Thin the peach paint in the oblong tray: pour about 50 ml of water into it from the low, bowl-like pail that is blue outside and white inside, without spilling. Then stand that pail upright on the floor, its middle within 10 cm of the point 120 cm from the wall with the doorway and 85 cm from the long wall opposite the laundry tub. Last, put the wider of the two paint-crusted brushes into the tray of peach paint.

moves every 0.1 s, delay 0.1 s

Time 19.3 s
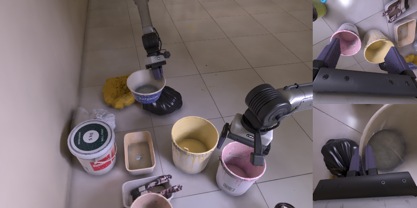C546 R509672465522581445433472432007e486577548 L562635338487599495410490541094e645590367

R499499500499500500500
hold
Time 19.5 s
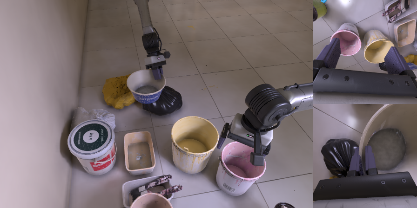C546 R508672465522581445433472432007e486577548 L562635338487599495410490541094e645590367

hold
R500500500
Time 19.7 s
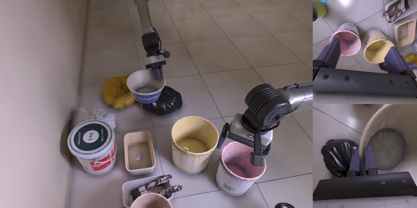C546 R508672465522580444432472432007e485577547 L561635338487599495410490541094e645590367

hold
B499500499
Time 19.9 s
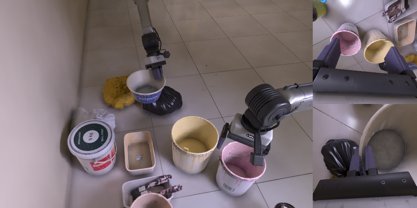C546 R508672465522580445432472432007e485577547 L562635338487599495410490541094e645590367

B494503492
B484507479
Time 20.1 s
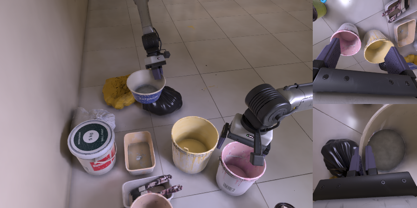C546 R508672465522580444432472432007e486577548 L561635338487599495410490542094e645590367

B472512464
B460516450
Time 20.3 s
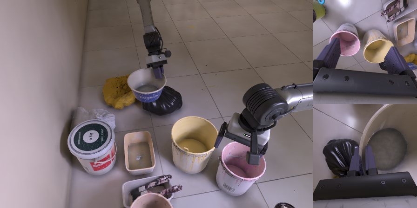C546 R511671468520580444430471435007e490577550 L559635338487599495411490545094e645590366

B450519439
B442519430
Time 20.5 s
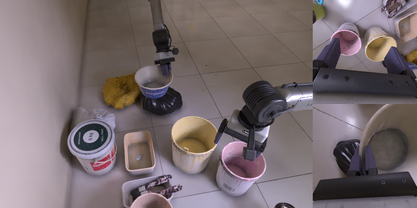C546 R522672475516580442425472440007e505577557 L561635342487599496415490551094e647590363

B437518424
B433515422
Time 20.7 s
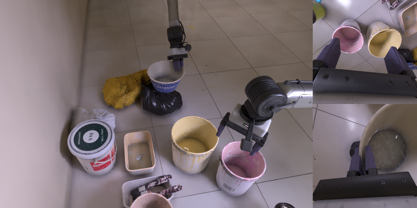C546 R534672481511580441421472446007e527577566 L563635346487599498419491558094e650590359

B433511422
B436507426
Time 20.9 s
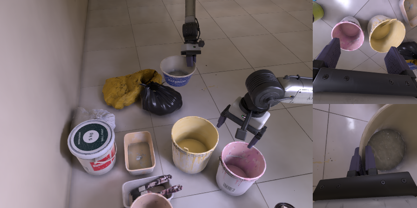C546 R556672493503580440414472457007e554577576 L565635355486599499428491568094e652590356

B441503431
B449500440
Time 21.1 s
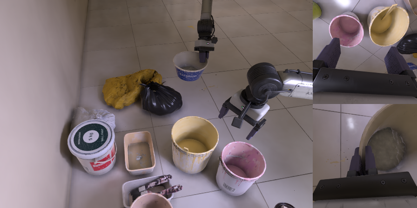C546 R573672502497580440410472467007e580577584 L568635363487599501435491576094e654590355

B459498451
B470497464
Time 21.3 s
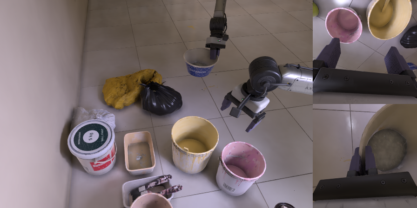C546 R588672508492580441407472474007e602577589 L570636371487599502442491581094e655590355

B483498479
hold
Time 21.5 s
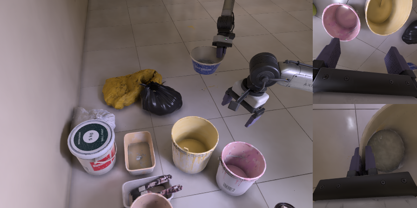C546 R595672511489580441406472479007e617577592 L571635375487599503446491584094e656590355

hold
hold
